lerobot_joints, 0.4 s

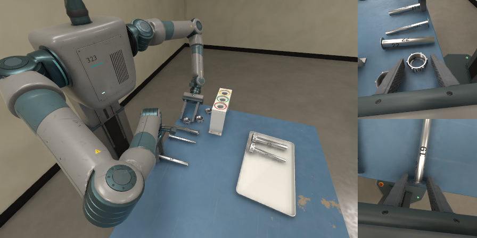R joints 76 13 -116 131 -120 78 -70, 321 -20 18, 0 -1 -100, 25 -97 1, 46. L joints 49 84 -109 120 -14 21 -135, 305 281 20, 17 -82 -54, -98 -20 0, 63. Torso joints 815. Base. Camera 681 -342 690, -42 60 -68, 84 54 -4
{"right_j1.pos": 76.2, "right_j2.pos": 12.8, "right_j3.pos": -116.3, "right_j4.pos": 130.6, "right_j5.pos": -119.9, "right_j6.pos": 78.0, "right_j7.pos": -70.1, "right_grip.pos": 36, "left_j1.pos": 48.6, "left_j2.pos": 83.6, "left_j3.pos": -109.3, "left_j4.pos": 119.8, "left_j5.pos": -14.4, "left_j6.pos": 20.7, "left_j7.pos": -134.9, "left_grip.pos": 49, "t1.pos": 815.1, "forward.pos": 0.0, "left.pos": 0.0, "turn_left.pos": 0.0}

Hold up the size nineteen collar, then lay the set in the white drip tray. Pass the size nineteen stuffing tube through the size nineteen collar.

{"right_j1.pos": 75.9, "right_j2.pos": 12.7, "right_j3.pos": -116.5, "right_j4.pos": 130.6, "right_j5.pos": -120.7, "right_j6.pos": 78.2, "right_j7.pos": -69.7, "right_grip.pos": 32, "left_j1.pos": 47.8, "left_j2.pos": 83.6, "left_j3.pos": -108.9, "left_j4.pos": 119.7, "left_j5.pos": -13.1, "left_j6.pos": 20.3, "left_j7.pos": -136.0, "left_grip.pos": 18, "t1.pos": 815.1, "forward.pos": 0.1, "left.pos": -0.2, "turn_left.pos": 0.0}
